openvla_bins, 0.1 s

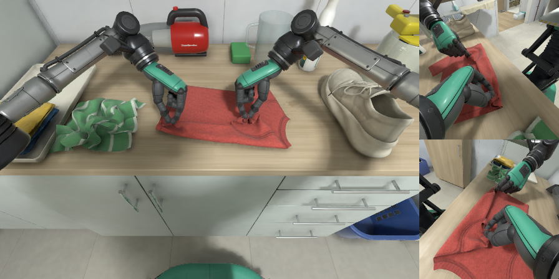R 101 -67 524, -1 84 55, -100 -3 3, 0, tips 15 42 122, 17 55 125, 6 45 63, -10 43 56, -22 42 51. L -100 -52 515, -6 89 45, -99 -10 7, 0, tips 15 -41 123, 17 -53 124, 6 -45 63, -10 -43 56, -22 -42 51. Base. Head 0 46. Camera 1292, 0 -60 -80

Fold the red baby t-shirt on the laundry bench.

128 127 125 128 128 128 0 128 128 128 128 128 128 128 128 128 128 128 128 128 128 128 128 128 127 128 128 128 0 128 128 128 128 128 128 128 128 128 128 128 128 128 128 128 128 128 128 128 128
